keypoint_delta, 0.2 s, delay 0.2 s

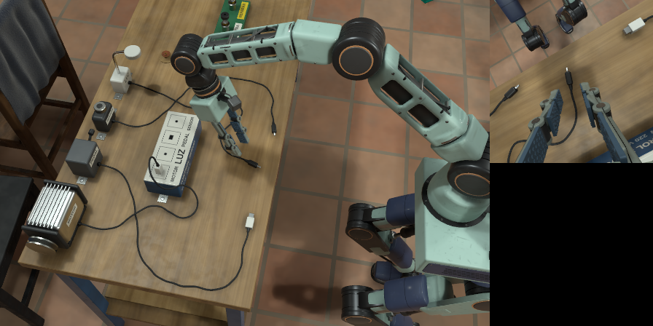R -23 1023 692, 35 92 -18, -45 0 -89, 32. Base. Camera 1107, 0 85 53, 100 1 0

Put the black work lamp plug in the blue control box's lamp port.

R494527509526486483523487485 B500500500
